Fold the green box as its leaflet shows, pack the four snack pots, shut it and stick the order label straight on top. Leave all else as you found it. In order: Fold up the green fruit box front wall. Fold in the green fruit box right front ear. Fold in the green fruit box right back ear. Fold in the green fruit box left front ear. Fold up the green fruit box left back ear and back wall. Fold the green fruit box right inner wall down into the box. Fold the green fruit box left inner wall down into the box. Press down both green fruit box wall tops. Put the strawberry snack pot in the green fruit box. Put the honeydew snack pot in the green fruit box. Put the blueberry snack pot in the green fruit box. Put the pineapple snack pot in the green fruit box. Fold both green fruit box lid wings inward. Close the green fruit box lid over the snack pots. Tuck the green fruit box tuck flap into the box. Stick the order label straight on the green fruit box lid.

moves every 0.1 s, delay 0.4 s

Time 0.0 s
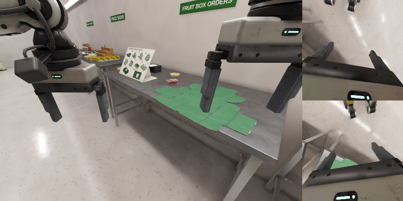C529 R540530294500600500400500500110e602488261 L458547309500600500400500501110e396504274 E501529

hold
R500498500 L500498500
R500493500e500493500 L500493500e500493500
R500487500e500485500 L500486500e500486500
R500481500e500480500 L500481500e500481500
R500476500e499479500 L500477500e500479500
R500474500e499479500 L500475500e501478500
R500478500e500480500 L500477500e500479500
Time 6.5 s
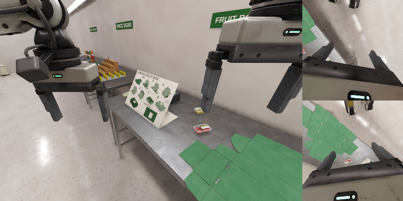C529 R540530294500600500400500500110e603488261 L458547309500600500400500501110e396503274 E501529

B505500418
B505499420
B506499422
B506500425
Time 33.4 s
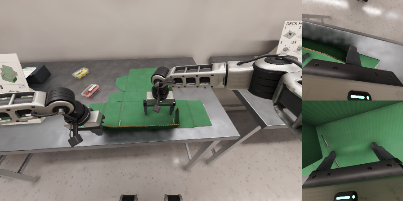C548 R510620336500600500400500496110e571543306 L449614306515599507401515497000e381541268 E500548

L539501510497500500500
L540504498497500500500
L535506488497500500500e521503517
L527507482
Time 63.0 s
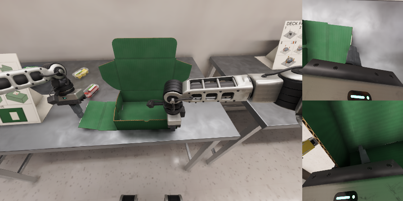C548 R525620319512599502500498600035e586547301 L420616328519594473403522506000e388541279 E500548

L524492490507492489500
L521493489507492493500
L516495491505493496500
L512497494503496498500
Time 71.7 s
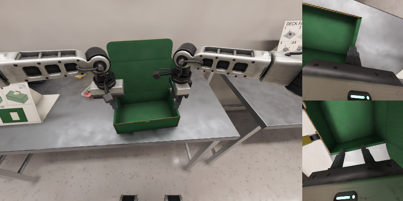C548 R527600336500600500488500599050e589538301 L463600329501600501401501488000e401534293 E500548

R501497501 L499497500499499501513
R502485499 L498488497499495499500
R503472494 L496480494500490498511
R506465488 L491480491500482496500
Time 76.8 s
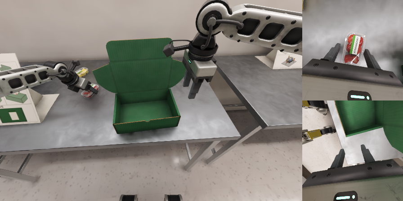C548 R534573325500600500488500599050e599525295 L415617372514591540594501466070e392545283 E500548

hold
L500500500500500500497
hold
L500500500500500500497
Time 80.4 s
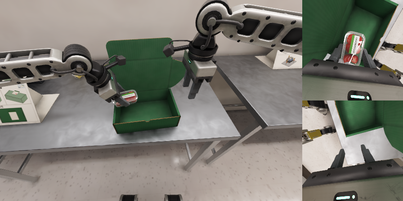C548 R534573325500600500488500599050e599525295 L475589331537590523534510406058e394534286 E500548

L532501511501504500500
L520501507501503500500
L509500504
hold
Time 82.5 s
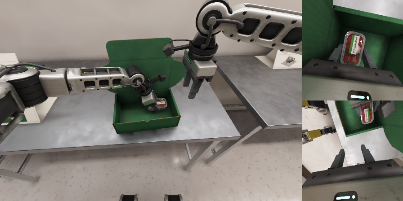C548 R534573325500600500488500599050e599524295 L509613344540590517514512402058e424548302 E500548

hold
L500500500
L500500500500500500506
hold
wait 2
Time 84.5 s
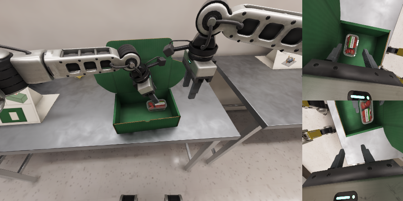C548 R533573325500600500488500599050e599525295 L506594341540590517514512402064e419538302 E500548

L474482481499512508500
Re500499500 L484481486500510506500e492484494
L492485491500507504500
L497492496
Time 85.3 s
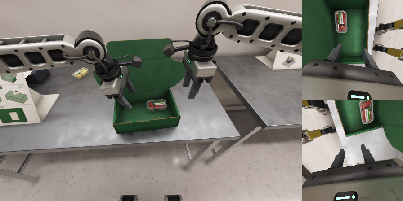C548 R534573325500600500488500599050e599525295 L482584325531595509489513401064e399530291 E500548

B500500503
B500500509
B500500516
B500500522
L499500500 B500500528
B500500533
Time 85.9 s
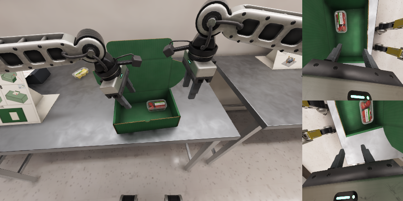C548 R534573325500600500488500599050e599525295 L482583325530595509489513401064e399529291 E500548

R499500500 B500500539
B500500545
B500500551
B500500555
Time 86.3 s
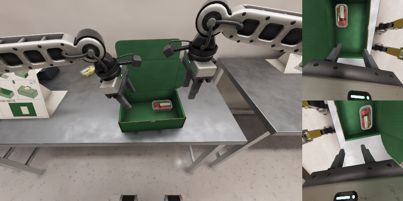C548 R533573325500600500488500599050e599525295 L482583325530595509489513401064e399529291 E500548

B500500560
B500500564
L499500500 B500500568
B500500572
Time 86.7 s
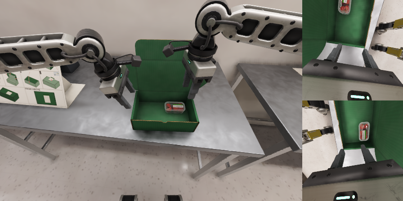C548 R533573325500600500488500599050e599525295 L482583325530595509489513401064e399529291 E500548

R499500500 B500500575
B500500577
B500500579
B500500582
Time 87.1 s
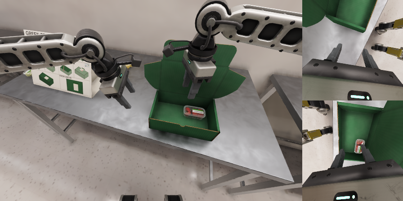C548 R533573325500600500488500599050e598525295 L482583325530595509489513401064e399529291 E500548

B500500583
B500500583
B500500584
B500500584
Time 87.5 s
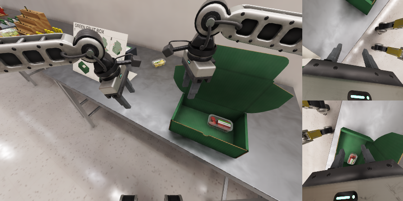C548 R533573325500600500488500599050e598525295 L482583325530595509489513401064e399529291 E500548

B500500583
B500500582
B500500580
B500500578
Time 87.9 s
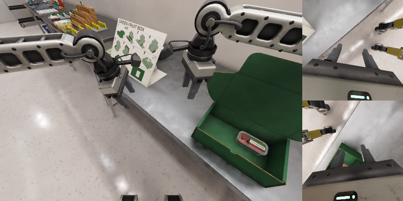C548 R533573325500600500488500599050e598525295 L482583325530595509489513401064e399529291 E500548

B500500576
B500500573
B500500569
B500500565
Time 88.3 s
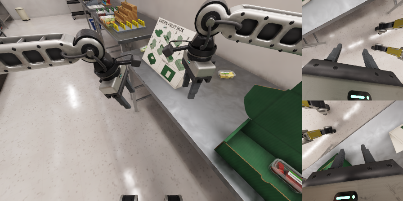C548 R533573325500600500488500599050e598525295 L482583325531595509489513401064e399529291 E500548

B500500562
B500500557
B500500552
R501500500 B500500547
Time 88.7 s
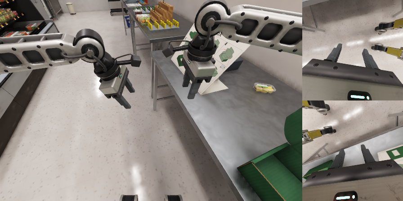C548 R533573325500600500488500599050e598525295 L482583325531595509489513401064e399529291 E500548

L501500500 B500500542
B500500536
B500500529
B500500523
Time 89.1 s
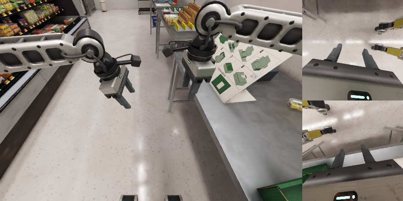C548 R533573325500600500488500599050e597525297 L482583325531595509489513401064e398529289 E500548

R501500500 B500500518
L501500500 B500500512
hold
B502500501
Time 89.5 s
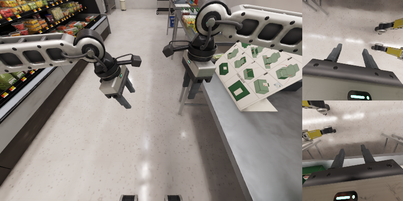C548 R533573325500600500488500599050e599525295 L482583325531595509489513401064e399529291 E500548

B507500500
R500500500 B514500500
B521500499
B527500499
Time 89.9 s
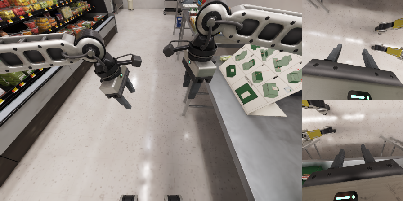C548 R533573325500600500488500599050e599525295 L482583325531595509489513401064e400529291 E500548

B533500500
B538500500
B543500499
B548500499
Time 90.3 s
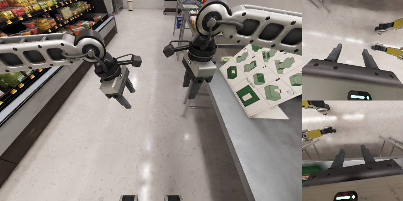C548 R533573325500600500488500599050e599525295 L482583325530595509489513401064e400529291 E500548

B553500499
B557500499
B561500499
B564500499
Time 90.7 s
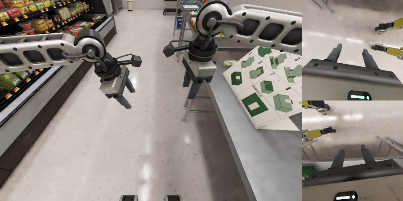C548 R534573325500600500488500599050e599525295 L482583325530595509489513401064e400529291 E500548

B567500499
B569500499
B570500499
B571500499
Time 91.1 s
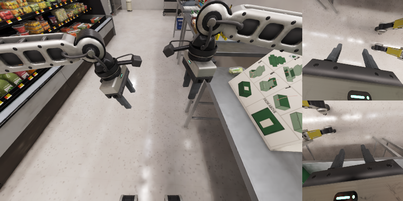C548 R534573325500600500488500599050e599525295 L482583325530595509489513401064e400529291 E500548

B572500499
B572500499
B571500499
B570500499
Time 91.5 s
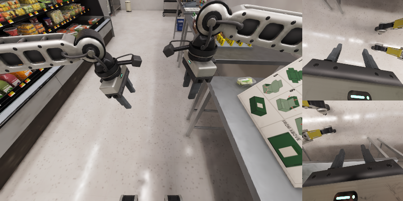C548 R534573325500600500488500599050e599525295 L482583325530595509489513401064e400529291 E500548

B569500499
B567500499
B564500499
B560500499
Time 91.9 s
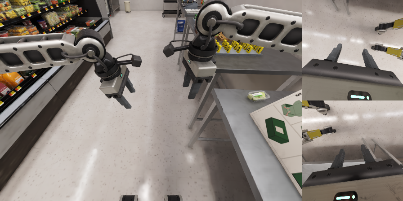C548 R533573325500600500488500599050e599525299 L482583325530595509489513401064e400529295 E500548

B556500499
B552500500
B548500500
B543500499
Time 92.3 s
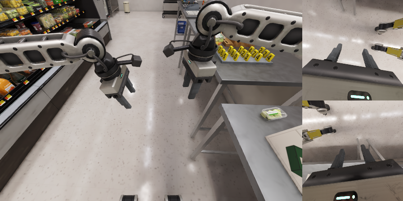C548 R533573325500600500488500599050e599525295 L482583325530595509489513401064e400529291 E500548

B538500499
B532500500
B526500500
B520500499
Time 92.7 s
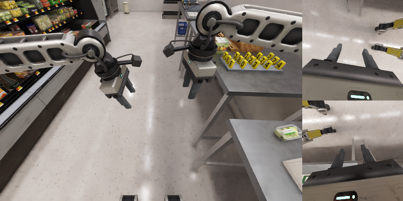C548 R533573325500600500488500599050e599525295 L482583325530595509489513401064e400529291 E500548

B514500499
B507500500
B502500498
B500500490
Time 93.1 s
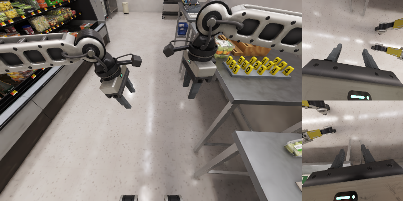C548 R533573325500600500488500599050e599525295 L482583325530595509489513401064e400529291 E500548

B500500477
B500500463
R502500500 L501500500 B500500452
L501500500 B500500443
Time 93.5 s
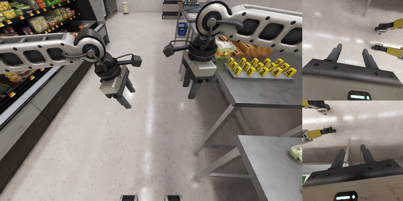C548 R534573325500600500488500599050e599525295 L482583325530595509489513401064e400529291 E500548

L501500500 B500500435
B500500430
L501500500 B500500427
B501500426
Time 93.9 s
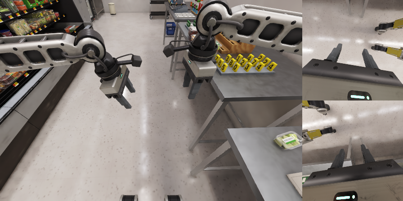C548 R534573325500600500488500599050e601525293 L482583325530595509489513401064e401529293 E500548

B501500427
B500500431
B499500437
B500500445
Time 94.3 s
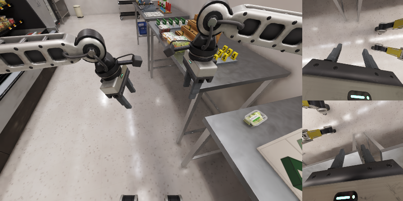C548 R534573325500600500488500599050e599525295 L483583325530595509489513401064e400529291 E500548

B500500455
L499500500 B500500467
B500500479
R499500500
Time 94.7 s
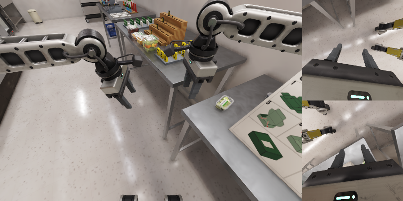C548 R534573325500600500488500599050e599525295 L483583325530595509489513401064e400529291 E500548

L499500500
R499500500
L499500500
R500500500
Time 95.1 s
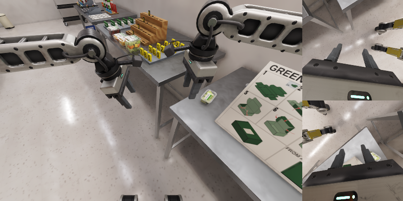C548 R534573325500600500488500599050e599525295 L482583325530595509489513401064e400529291 E500548

hold
hold
R505503504501497499503
R512507509502494497513
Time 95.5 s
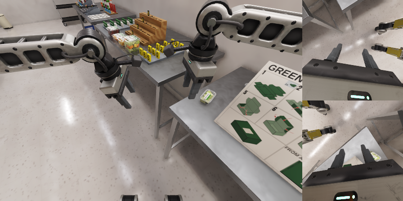C548 R534573325500600500488500599050e599525295 L482583325530595509489513401064e399529291 E500548

R522513516503489494500
R529517522504485492511
R534519525505483491500
R536520527505481491508
R536521528505481491500
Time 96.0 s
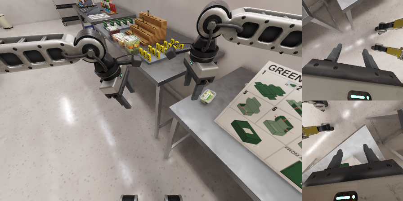C548 R537575328503600502482498598063e599525294 L482583325530595509489513401064e399529291 E500548

R535521527506481490500
R535521526506481490500
R535522526505482491500
R533521525505483492500
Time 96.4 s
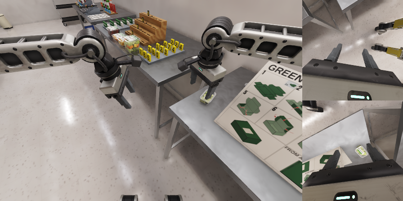C548 R552584339515598511456496590082e603528292 L482583325530595509489513401064e399529291 E500548

R530520523505484492500
R522516517504488494500
R513510511503493496500
R506504505501497498500
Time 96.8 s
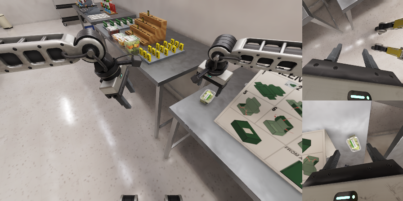C548 R567593351523594525432497574082e607531289 L482583325530595509489513401064e399529291 E500548

R502501501
hold
hold
R500505502500501500497
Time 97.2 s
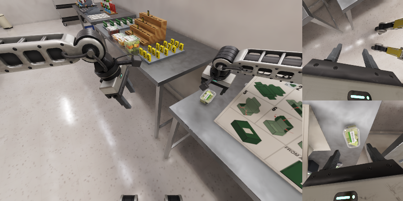C548 R576599357526591533422500562082e609534287 L482583325530595509489513401064e399529291 E500548

R500512504500503500500
R501520505500504500497
R502526506500504500500
R503528505500503500497
R503526504e493508505
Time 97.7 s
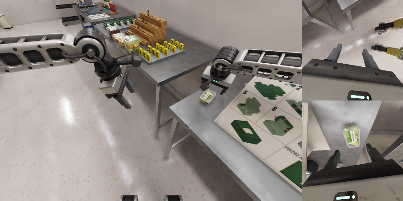C548 R576600358526591533422500562080e608534287 L482583325530595509489513401064e399529291 E500548

R502519503501500500500
R501512502
hold
hold
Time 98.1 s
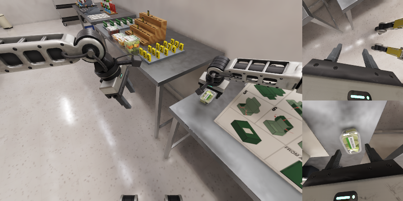C548 R577611360528591531425501567073e605539290 L482583325530595509489513401064e399529291 E500548

R500500500500500500497
hold
R500500500500500500497
hold
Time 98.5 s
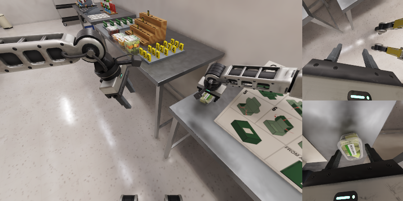C548 R578617361528590532425500567073e603541291 L482583325530595509489513401064e399529291 E500548

R500500500500500500497
hold
R500500500500500500497
hold
